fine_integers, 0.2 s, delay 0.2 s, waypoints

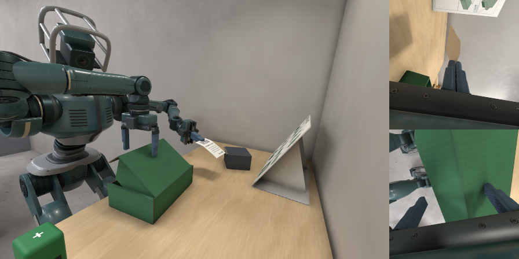R 403 -22 150, 2 0 -100, 100 9 2, 109. L 510 230 143, 91 -38 -17, 16 -6 99, 0. Base. Camera 830 -447 360, -45 86 -22, 88 47 6
40293,-2210,15000,21124,23058,116,10910,51048,22970,14329,15145,10087,8480,9,0,0,0

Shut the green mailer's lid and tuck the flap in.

40200,-2223,14385,20649,22528,1325,11000,50992,22870,14300,15119,10167,8583,45,2,12,0
